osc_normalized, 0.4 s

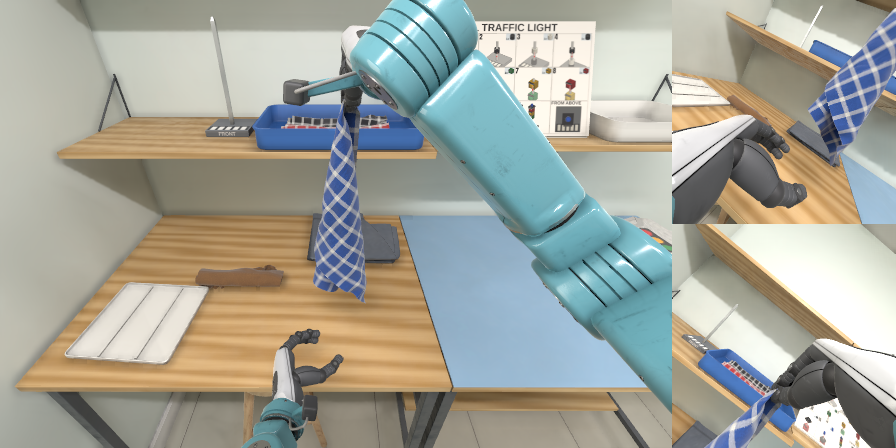R 597 -19 1337, 66 10 -75, 75 0 66, 0, tips 13 41 125, 20 49 125, 4 48 125. L 478 22 917, 65 -69 -32, -73 -69 0, 50, tips 15 -14 124, 21 -79 126, 4 -79 125. Base. Head 0 34. Camera 139 0 1433, 83 0 -56, 0 -100 0

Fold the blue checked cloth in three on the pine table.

[0.000, 0.000, 0.000, 0.000, 0.000, 0.000, 1.00, 0.000, 0.000, 0.000, 0.000, 0.000, 0.000, 0.000, 0.000, 0.000, 0.000, 0.000, 0.000, 0.000, 0.000, 0.000, -0.04, 0.000, 0.000, 0.000, 0.000, 0.000, 0.000, 0.000, 0.000, 0.000, 0.000, 0.000, 0.000, 0.000, 0.000]
